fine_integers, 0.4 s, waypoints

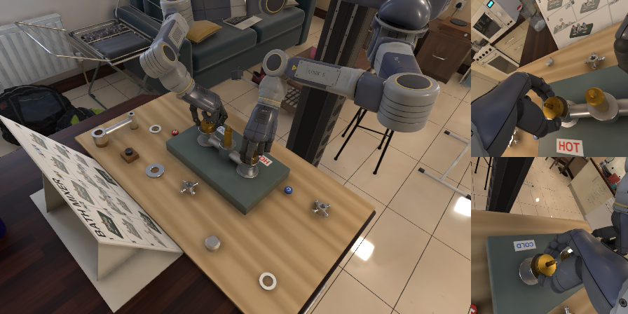R 469 -86 130, -1 1 -100, -74 67 2, 38, tips 15 22 125, 24 74 125, 6 75 125, -10 40 66, -21 39 59. L 466 85 129, 1 1 -100, -92 -39 -1, 39, tips 15 -21 124, 24 -75 125, 6 -75 125, -10 -40 66, -21 -39 60. Base. Camera 938 414 713, -53 -43 -73, -68 73 7
46937,-8589,12972,12765,-28688,-256,3794,1490,2174,12472,2382,7432,12532,615,7504,12535,-964,4011,6595,-2091,3932,5933,46617,8478,12859,-26103,17249,-89,3869,1523,-2102,12427,2354,-7464,12548,621,-7476,12532,-995,-4009,6579,-2146,-3873,5958,0,0,0

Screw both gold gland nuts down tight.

46860,-8552,12954,4822,-31033,-255,2013,1581,3189,12273,2301,6614,12435,629,6795,12342,-962,4011,6211,-2095,3934,5598,46548,8487,12801,-20651,23532,-99,2013,1590,-3021,12257,2355,-6803,12442,632,-6811,12380,-994,-4014,6146,-2063,-3923,5559,6,3,1
